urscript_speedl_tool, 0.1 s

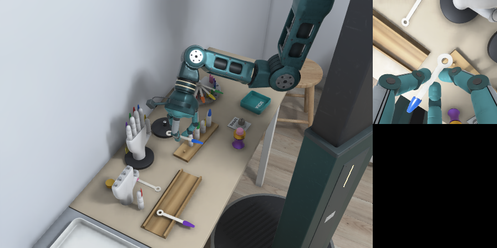R -23 846 843, -8 99 -7, 34 9 93, 12, tips 0 -15 153, 13 7 153, -12 7 153. Base. Camera 997, 0 69 72, 100 0 0

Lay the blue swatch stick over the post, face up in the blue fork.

speedl(in_tool([0.018, 0.228, -0.044, -0.04, 0.15, -0.06]), a=5)
rq_move(255)
set_thumb([0.000, 0.000, 0.000])
set_index([0.000, 0.000, 0.000])
set_middle([0.000, 0.000, 0.000])
set_base([0.000, 0.000, 0.00])
